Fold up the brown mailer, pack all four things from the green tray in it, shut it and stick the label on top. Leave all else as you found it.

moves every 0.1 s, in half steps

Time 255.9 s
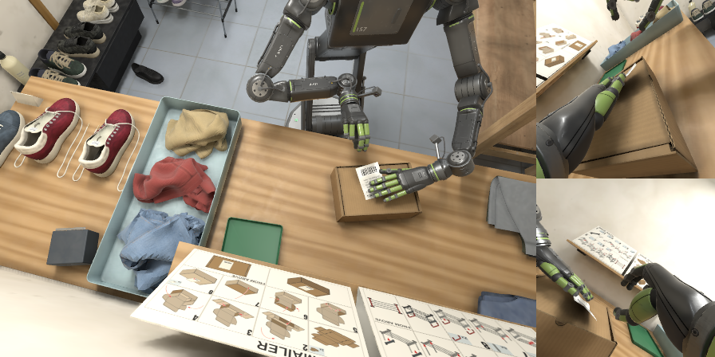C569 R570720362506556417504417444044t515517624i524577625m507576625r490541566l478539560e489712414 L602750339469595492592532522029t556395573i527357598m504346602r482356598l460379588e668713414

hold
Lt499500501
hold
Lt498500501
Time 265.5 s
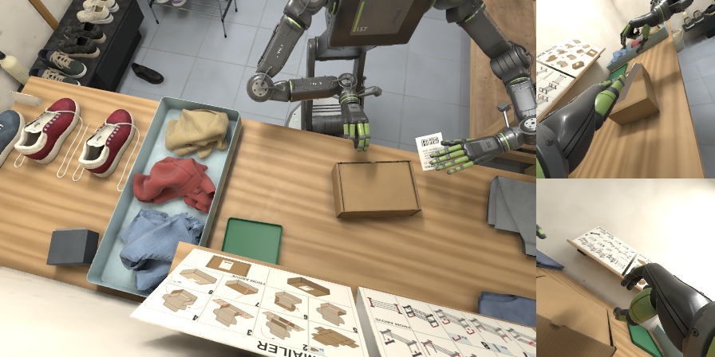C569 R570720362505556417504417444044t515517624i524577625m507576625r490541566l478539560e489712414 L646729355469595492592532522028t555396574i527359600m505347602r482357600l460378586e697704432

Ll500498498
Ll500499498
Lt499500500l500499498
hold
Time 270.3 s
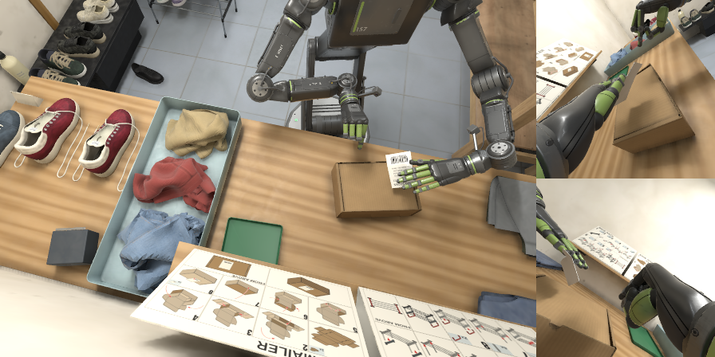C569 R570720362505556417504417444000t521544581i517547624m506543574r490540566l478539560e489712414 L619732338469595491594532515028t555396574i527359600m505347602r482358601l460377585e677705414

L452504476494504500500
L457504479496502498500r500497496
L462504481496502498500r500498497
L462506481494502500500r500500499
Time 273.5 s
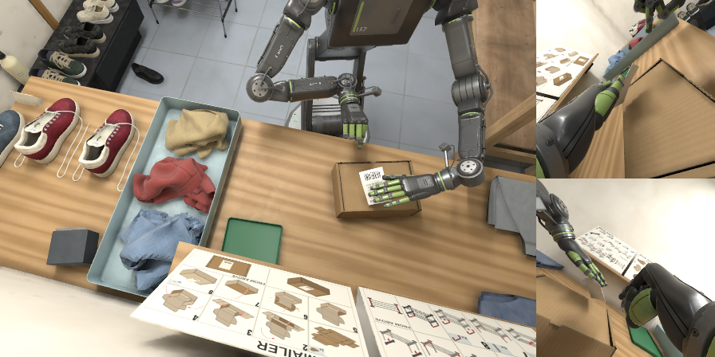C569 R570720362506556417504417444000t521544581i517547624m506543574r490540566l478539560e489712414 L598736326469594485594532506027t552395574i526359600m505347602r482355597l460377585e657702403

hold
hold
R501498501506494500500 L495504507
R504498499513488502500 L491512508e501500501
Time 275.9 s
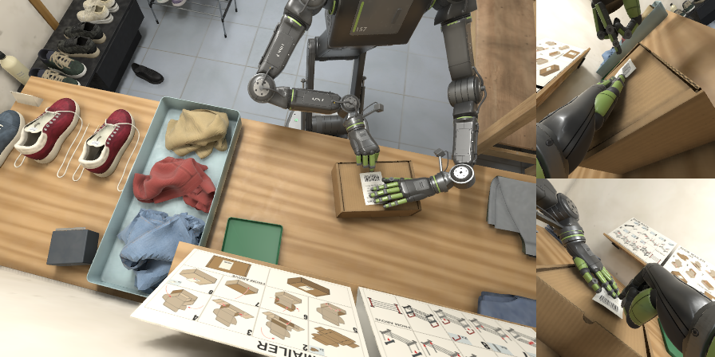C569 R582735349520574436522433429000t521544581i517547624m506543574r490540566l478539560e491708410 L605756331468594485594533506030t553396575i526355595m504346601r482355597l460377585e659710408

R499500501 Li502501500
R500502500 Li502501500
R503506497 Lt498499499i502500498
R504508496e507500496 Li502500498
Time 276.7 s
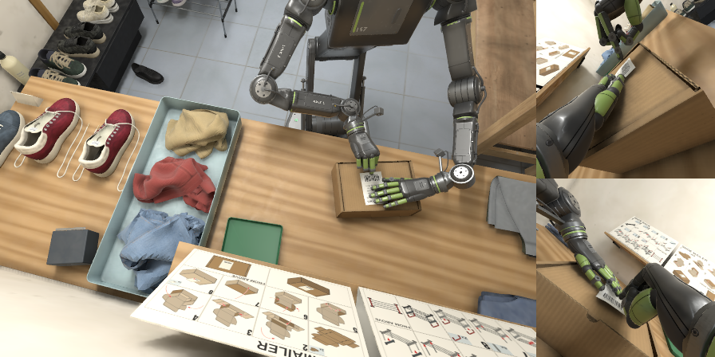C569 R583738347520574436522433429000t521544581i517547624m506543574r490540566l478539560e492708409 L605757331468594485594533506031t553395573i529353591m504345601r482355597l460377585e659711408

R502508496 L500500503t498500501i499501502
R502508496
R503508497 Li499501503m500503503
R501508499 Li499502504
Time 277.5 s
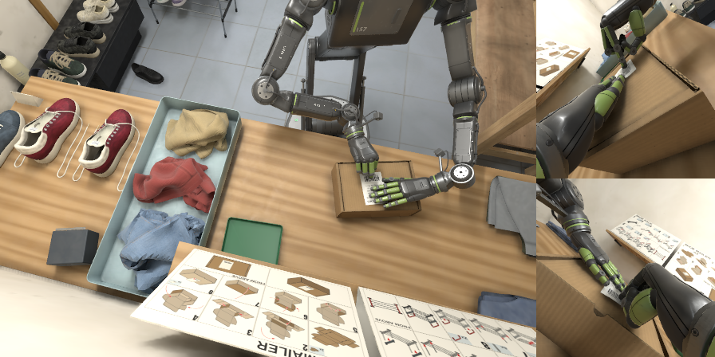C569 R583743345520574436522433429000t521544581i517547624m506543574r490540566l478539560e493711410 L605756331468594485594533506030t553396575i527354595m504346602r482355597l460377585e659711408

R500508500 Li499503504
R500510500 Li499503503
R500510500 Lm501503503
R500512500 Lt499499499i499504504
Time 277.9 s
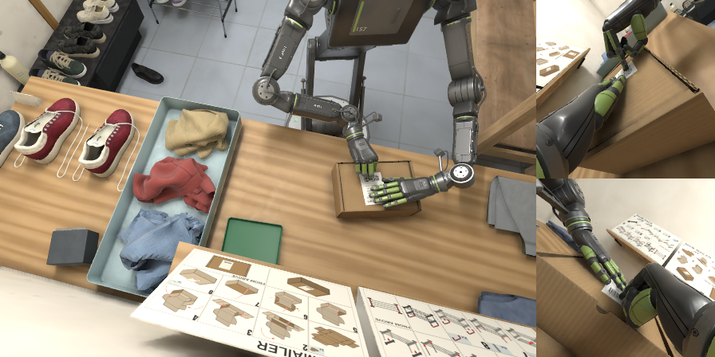C569 R584745345520574436522433430000t521544581i517547624m506543574r490540566l478539560e494712410 L605756331468594485594533506030t553397576i527356596m504347602r482355597l460377585e659711408

R500514500i500501500 Li499504504m502503503
R500496500 L500498500500500500500i499503502
R500496500i500501500 Lt498498497i499504503
R500498500i499502501 Li500501500
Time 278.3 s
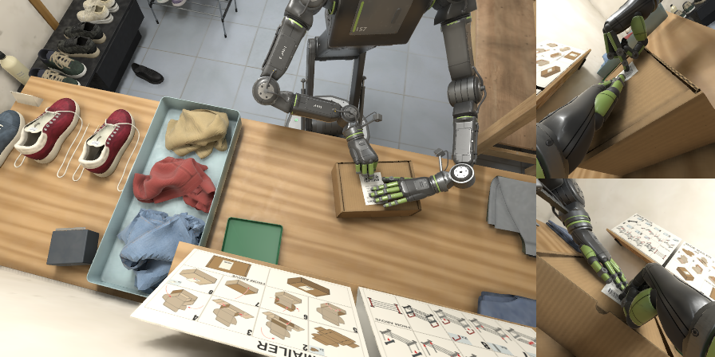C569 R584745345520574436522433429000t521544581i518546624m506543574r490540566l478539560e494712410 L605756331467593485594534505027t553395574i527358599m505348603r482355597l460377585e659711408

Ri499502501 Lt498499499i500501500
Ri499503501 Lt501500501i499500498
L503502503t502501501i499499497m500501501
R499500501 Lt503501501i499498496
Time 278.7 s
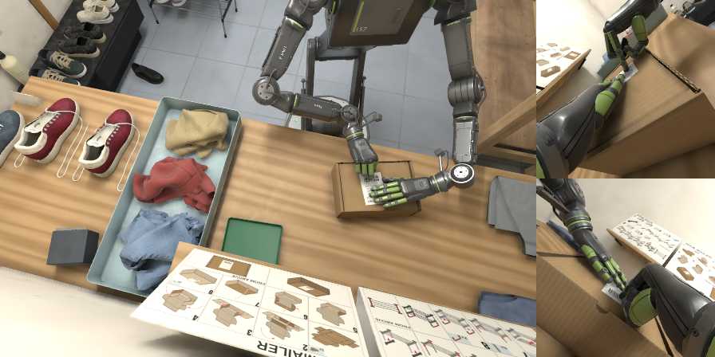C569 R584745345520574436522433429000t521544581i517549625m506543574r490540566l478539560e494712410 L605756331467593485594534505028t553395574i526358598m505348603r482355597l460377585e659711408

R500504500 Li500497495m500500501
R501504501 Li500497494
Li500497493m500501501
Lt501500500i500496493m499501501
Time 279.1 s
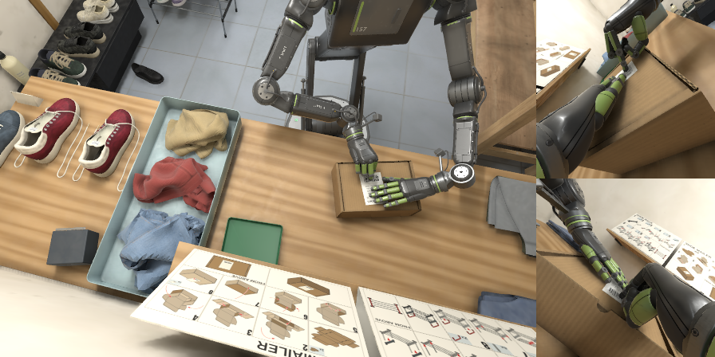C569 R584745345520574436522433429000t521544581i517549625m506543574r490540566l478539560e494712411 L605756331468593485594534506030t556396574i526355595m505346602r482355597l460377585e660711408

R500502500i500499500 L501498501i500498497
L504498502500500497500t501501500i500502503m499501501
Ri500499500 L508498501502498496500m500501500
Ri500499500 L513498499t499500500i500503505
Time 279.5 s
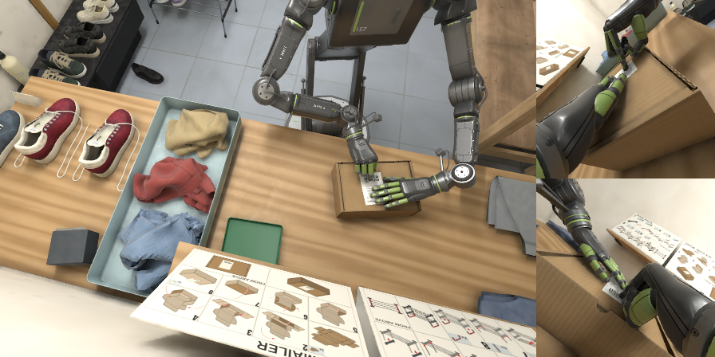C569 R584745345520574436522433429000t521544581i517549625m506543574r490540566l478539560e494712411 L606756331469594485594532507031t557397574i526355595m505346600r482355597l460377585e660711408

L518498500m500502502
Ri500498499 L520498501
L520498501i500501501m499503503
L523496501m499503503
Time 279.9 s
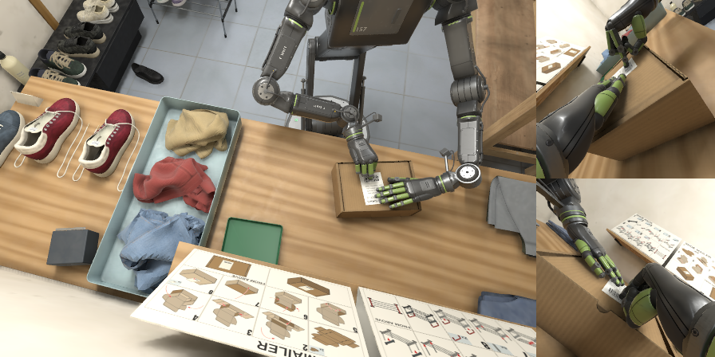C569 R584745345520574436522433429000t521544581i517547624m506543574r490540566l478539560e494712411 L610756331469594485594532507030t555396574i526356596m504347601r482355597l460377585e661710408

L524494503i501501501m500503504
R500504503 L527492503i501501501m500503504
L534484505i501500499
L541474507m500500501
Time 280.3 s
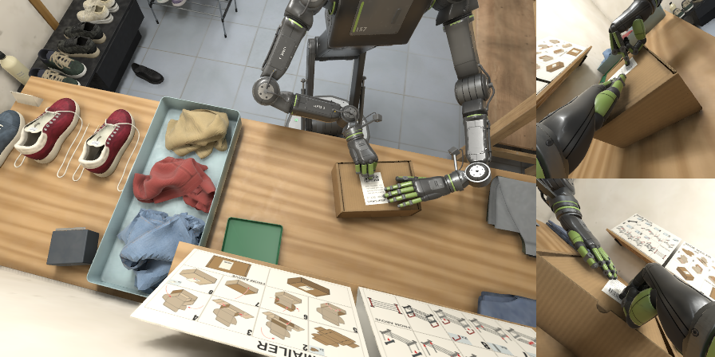C569 R584745345520574436522433429000t521544581i517547624m506543574r490540566l478539560e494712411 L618754331470594485595532507027t555396574i527359600m504350605r482355597l460377585e665709409

L539468508i500497496m500498498
L535468509i500497496m500498497
L529472509
Ri500501500 L522478507m500501500
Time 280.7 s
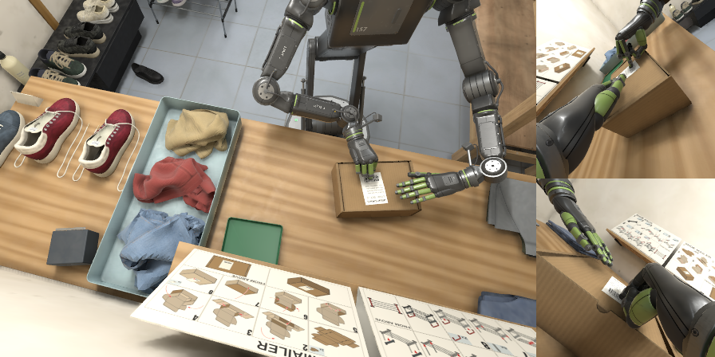C569 R584745345520574436522433429000t521544581i517547624m506543574r490540566l478539560e494712411 L625748333470594485595532507027t555396574i527359600m504350606r482355597l460377585e671708411

Lm500497496
hold
hold
hold
R500494503i500501500 L510488515501498499500
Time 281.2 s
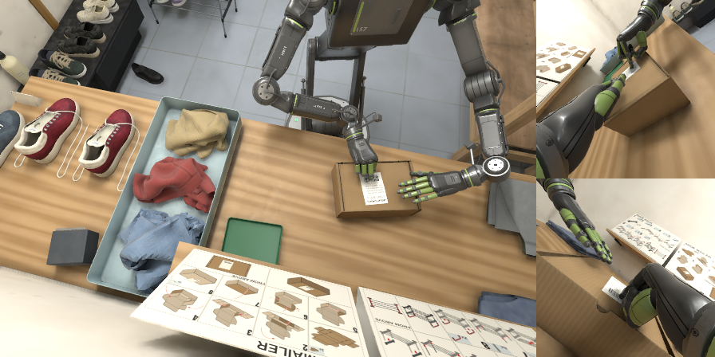C569 R584745345520574436522433429000t521544581i517547624m506543574r490540566l478539560e494712411 L626747333470594485595532507027t555396574i527359600m504350606r482355597l460377585e672707411

R503486503i500502500 L524478527503498500500
R518484508 L533472535504496502500
R533486513i500501500 L537468539504496502500
R530498513 L540466542506494500500e549494534
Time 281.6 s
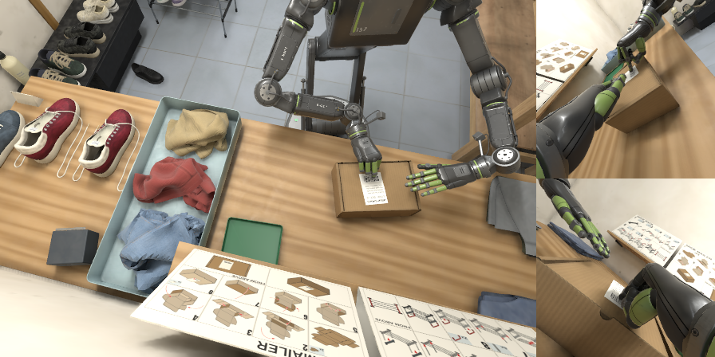C569 R587743346520574436522433429000t521544581i518546624m506543574r490540566l478539560e496713409 L632742339470594487594532510027t555396574i527359600m504350606r482355597l460377585e680708418

R518508508 L540468542507494502500e548490533
R505514503i500501500 L537468542507496502500
R501514501e506502498 L536468540507496502500
R499508501 L536466540506496500500
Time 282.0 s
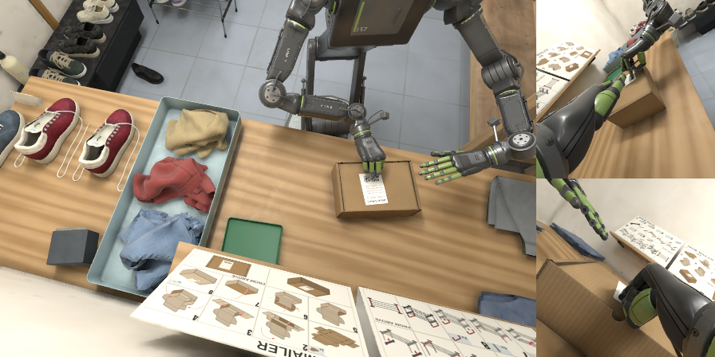C569 R590745347520574436522433429000t521543581i518545624m506543574r490540566l478539560e499714409 L641735348469595490593532515027t555396574i527359600m504350606r482355597l460377585e691707426

L537468542506496500500
R499498501i499501500 L533472535504496502500
R499488499 L527476527504496502500
R497482484 L515486516
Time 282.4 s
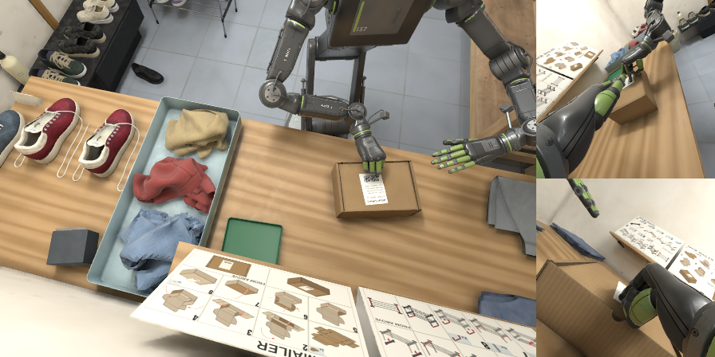C569 R590744347520574436522433429000t521543581i518545623m506543574r490540566l478539560e499713409 L648730356469595492593532519027t555396574i527359600m504350606r482355597l460377585e697704433

R496480469
R498486456i500501500
R500492446e517484483
R502494442e518482481
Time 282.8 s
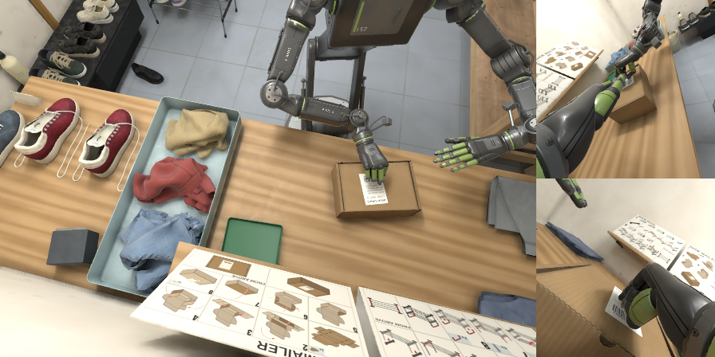C569 R590742337520574436522433429000t521543581i518545623m506543574r490540566l478539560e501711406 L649729356469595493593532520027t555396574i527359600m504350606r482355597l460377585e698704433

R500496446i500501500e522488483
R500502460e516496491
R499510477e513502497 L497496503
R498514491e508506501
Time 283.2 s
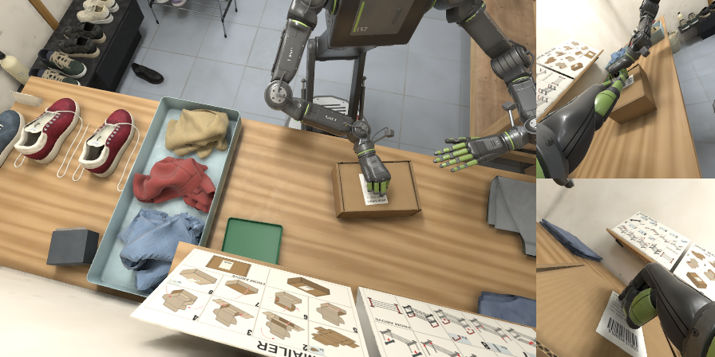C569 R591743328520574436522433429000t521543581i518544623m506543574r490540566l478539560e504709404 L649729356469595493593532520027t555396574i527359600m504350606r482355597l460377585e698704433

R497512500e507508502
R498508504e504506502
R498504504e503502500
R499496501i500501501e501498499
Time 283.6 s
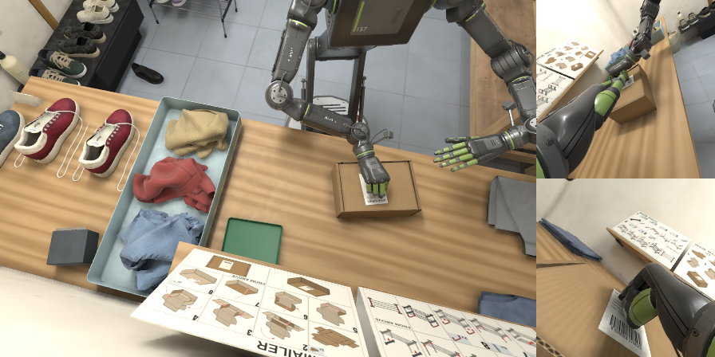C569 R591744328520574436522433429000t521543581i518545623m506543574r490540566l478539560e504710404 L649729356469595493593532520027t555396574i527359600m504350606r482355597l460377585e698704433

R496488501i499502501e497494497
R486484502i499503501e487490498
R473484503i499503501
R456488502i500501500
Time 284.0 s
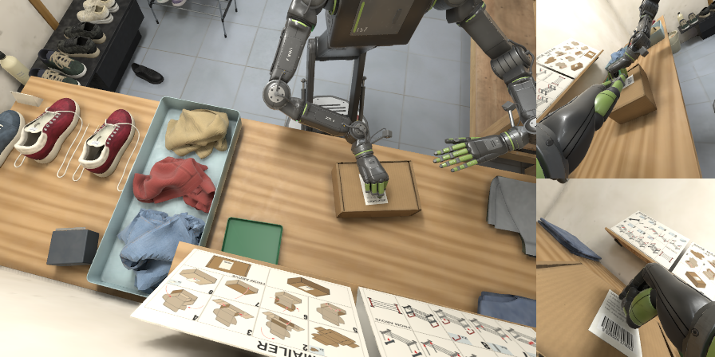C569 R588742328520574436522433429000t521544581i517547624m506543574r490540566l478539560e501708404 L649729356469595493593532520027t555396574i527359600m504350606r482355597l460377585e698704433

R450494501
R463504501
R482512500i500499500
R493516501i500500501
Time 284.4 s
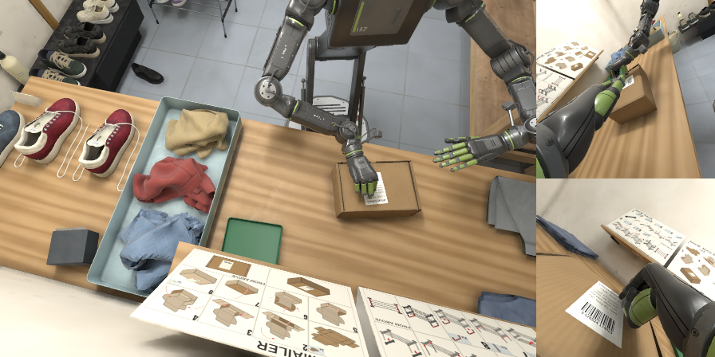C569 R580743328520574436522433429000t521544581i517548624m506543574r490540566l478539560e496708407 L649729356469595493593532520027t555396574i527358600m504350606r482355597l460377585e698704433

R497514503i500499500
Ri500501500
Ri499500500
R499494501i500499500
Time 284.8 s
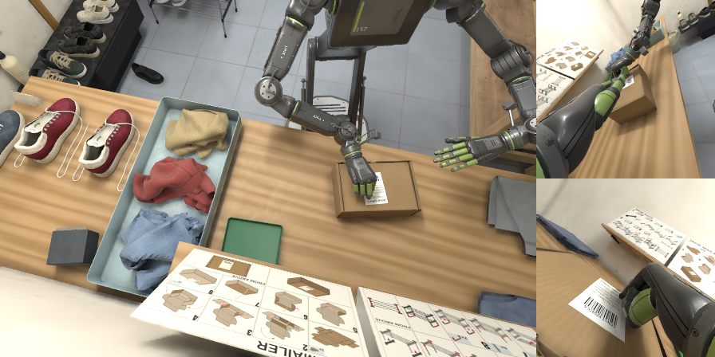C569 R580744328520574436522433429000t521544581i517548625m506543574r490540566l478539560e496709407 L649729356469595493593532520027t555396574i527358600m504350606r482355597l460377585e698704433

R498484504i500501500e499488493
R497482518i500499500e493490498
R498486534e488496505
R497492551e485504510 Lm500501500
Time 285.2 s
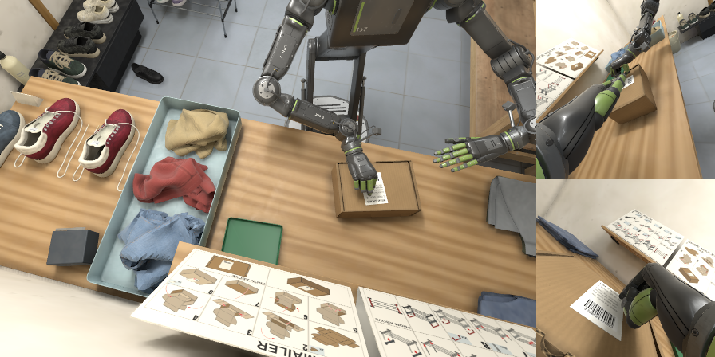C569 R580742331520574436522433429000t521544581i517548625m506543574r490540566l478539560e494707407 L649729356469595493593532520027t555396574i527358599m504350606r482355597l460377585e698704433

R495498558e484508515 Lm500497496
R496502562e485510516
R497502556
R497508542
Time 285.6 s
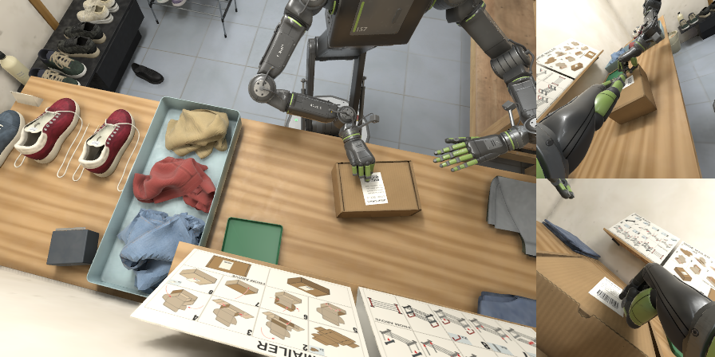C569 R580742343520574436522433429000t521544581i517548624m506543574r490540566l478539560e490709411 L649729356469595493593532520027t555396574i527358599m504350607r482355597l460377585e698704433

R498514525
R498518513
R498516504
hold
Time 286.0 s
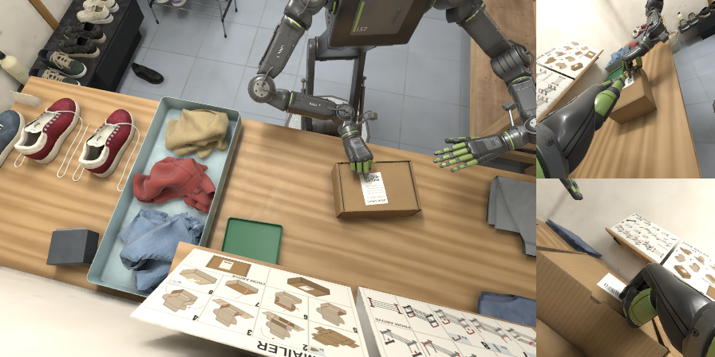C569 R580745347520574436522433429000t521544581i517548625m506543574r490540566l478539560e490712413 L649729356469595493593532520027t555396574i527358599m504350606r482355597l460377585e698704433

hold
R499496501
R497484503
R494464505
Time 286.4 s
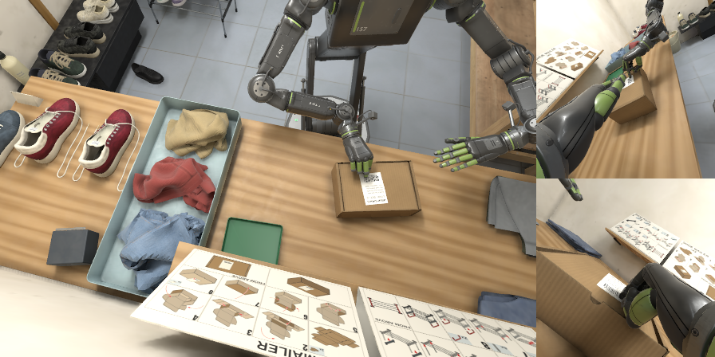C569 R580744347520574436522433429000t521544581i517548625m506543574r490540566l478539560e490711413 L649729356469595493593532520027t555396574i527358599m504350606r482355597l460377585e698704433

R490444509e485472492
R483434520e478466493
R476432530e470466500
R470434532e468468507
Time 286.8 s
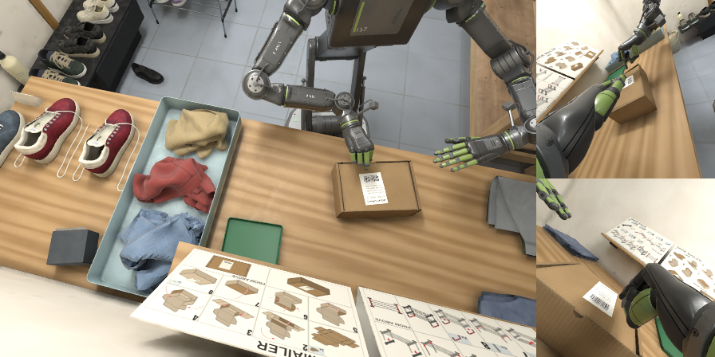C569 R576731351520574436522433429000t521544581i517548624m506543574r490540566l478539560e485705412 L649729356469595493593532520027t555396574i527358599m504350606r482355597l460377585e698704433

R470434532e468468509
R474444531e473472508
R477454526e478474506
R485474516
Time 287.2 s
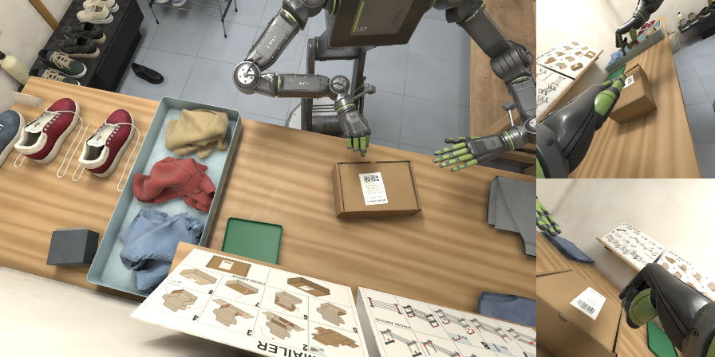C569 R571719357520574436522433429000t521544581i517548624m506543574r490540566l478539560e478699414 L649729356469595493593532520027t555396574i527358599m504350606r482355597l460377585e698704433

hold
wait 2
R500498503
Ri500501500
Rt500501508i499509503m500500504r500500501
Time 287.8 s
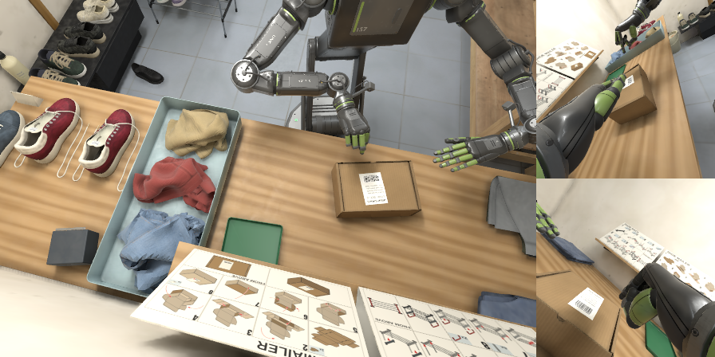C569 R570718357520574436522433429000t521544581i517548624m506543574r490540566l478539560e478698414 L649729356469595493593532520027t555396574i527358599m504350606r482355597l460377585e698704433

Rt498492529i499528505m499503520r500498513l500498505
Rt496468542i500541503m498523542r498511539l500501527
Rt495449533i501544497m498555544r497547553l496525546
Rt496455515i503527497m499552529r497564540l492559538
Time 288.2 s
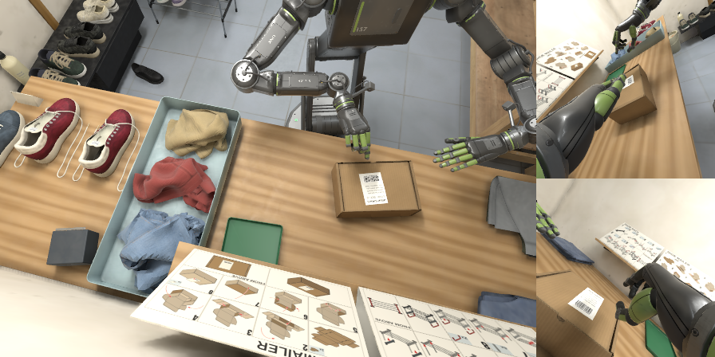C569 R570718357520574436522433429045t517516623i517588628m504565617r488551607l477540589e478698414 L649729356469595493593532520027t555396574i527358599m504350606r482355597l460377585e698704433

Rt498472500i502516496m500535508r500548516l493559516
Rt499489498i504510498m500517500r501522500l499541496
Rm500509499r500511498l501516494
Li500497497
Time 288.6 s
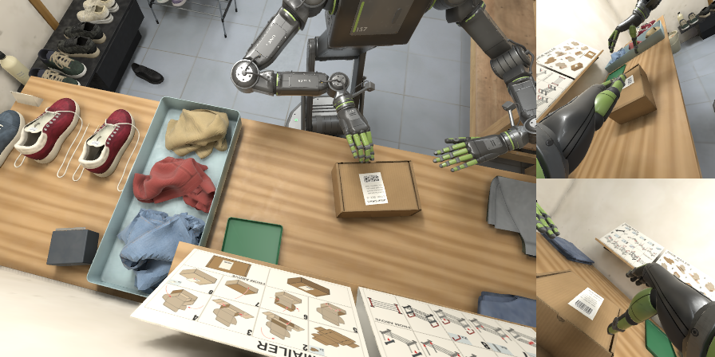C569 R570718357520574436522433429096t515489623i521606624m504604625r488602623l472602603e478698414 L649729356469595493593532520027t555396574i527358599m504350606r482355597l460377585e698704433

Rm500502500l500502499
Rl500502499
hold
Li500501500
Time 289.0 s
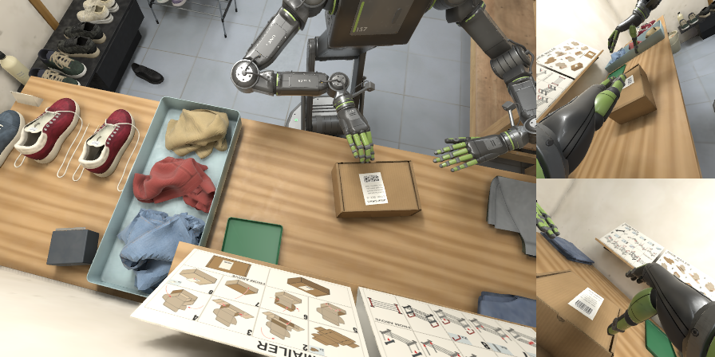C569 R570718357520574436522433429096t515488623i521605625m504606625r487607622l472604602e478698414 L649729356469595493593532520029t555396574i527355596m504350606r482355597l460377585e698704433

hold
Li500501501
hold
hold
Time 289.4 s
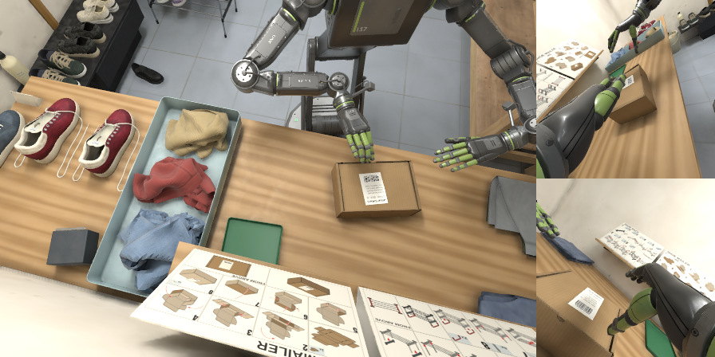C569 R570718357520574436522433429096t515488623i521605625m504606625r487607622l472604602e478698414 L649729356469595493593532520028t555396574i527356597m504350606r482355597l460377585e698704433

hold
hold
hold
hold
